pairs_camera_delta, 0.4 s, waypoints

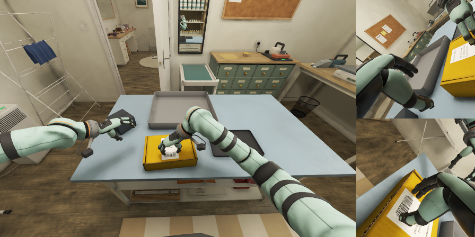R -30 141 516, -2 70 71, -99 7 -9, 44, tips 14 11 104, 18 68 105, 4 67 105. L -219 57 514, 28 46 84, -63 75 -19, 59, tips 13 -4 104, 17 -75 106, 3 -76 105. Base. Head -5 34. Camera 554, 1 -74 -68

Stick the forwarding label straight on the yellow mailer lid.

R: position x=+66 y=-39 z=-7 rotation rx=+2.3 ry=+0.1 rz=+0.0 grip=+10 thumb thumb_x=-1 thumb_y=-6 thumb_z=+0 index index_x=+0 index_y=+5 index_z=+0 middle middle_x=+0 middle_y=+5 middle_z=+0 | L: position x=+0 y=+0 z=-1 grip=+1 thumb thumb_x=+0 thumb_y=+0 thumb_z=+0 index index_x=+0 index_y=+0 index_z=+0 middle middle_x=+0 middle_y=+0 middle_z=+0 | base forward=+0 left=+0 turn_left=+0.0 | head pan=+0.0 tilt=+0.1
